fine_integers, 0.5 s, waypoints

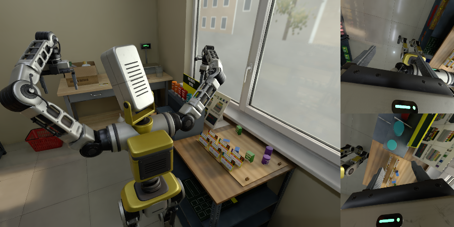R 383 -556 471, 11 5 -99, 60 -80 3, 74. L 272 299 584, 0 0 -100, 0 -100 0, 110. Base. Camera -645 172 874, 80 -37 -48, -42 -91 0
38253,-55592,47058,-29625,-9933,-1914,7403,27198,29869,58374,31412,3,-9,11000,0,0,0

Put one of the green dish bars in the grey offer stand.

29208,-65610,47188,-31376,1510,-3621,7403,27150,29836,58404,31416,3,4,11000,19,-1,1
